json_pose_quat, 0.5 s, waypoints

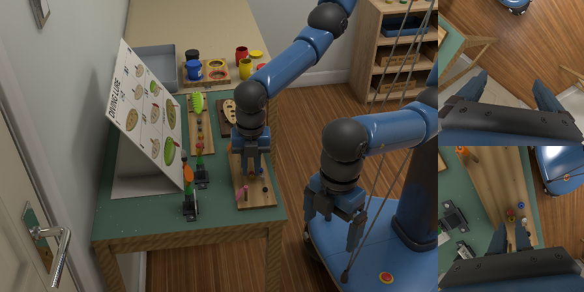R 544 70 54, -1 -2 -100, -96 28 0, 20. L 478 376 132, 0 0 -100, -42 91 0, 94. Camera 814 897 814, -18 -77 -62, -96 26 -5
{"right": {"position": [0.544, 0.070, 0.054], "rotation": [0.007, 0.600, -0.800, 0.005], "gripper": 0.020}, "left": {"position": [0.478, 0.376, 0.132], "rotation": [0.001, 0.217, -0.976, 0.002], "gripper": 0.094}}

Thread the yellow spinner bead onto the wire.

{"right": {"position": [0.541, 0.072, 0.026], "rotation": [0.000, 0.574, -0.819, 0.000]}}
